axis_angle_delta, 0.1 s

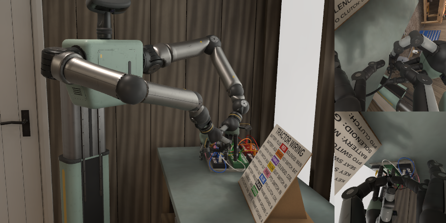R 442 301 148, 0 64 -77, -91 -32 -27, 5, tips 0 -15 128, 23 82 143, 0 8 131, -23 82 143. L 435 320 163, 8 -77 -64, -6 -64 76, 21, tips 0 19 145, 23 -103 129, 0 -19 147, -23 -101 131. Base. Camera 1290 -961 606, -66 73 -19, 74 68 1

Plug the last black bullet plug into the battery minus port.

right position: -0.1 0.0 0.0; gripper: 0.0; thumb: 0.0 0.4 -0.2; index: 0.0 0.0 0.0; middle: 0.0 -0.4 -0.2; ring: 0.0 0.0 0.0
left position: 0.0 -0.1 -0.1; rotation: 0.23 -0.46 0.86 0.1; gripper: 2.1; thumb: 0.0 0.0 0.0; index: 0.0 0.0 0.0; middle: 0.0 -0.1 0.0; ring: 0.0 -0.3 -0.2
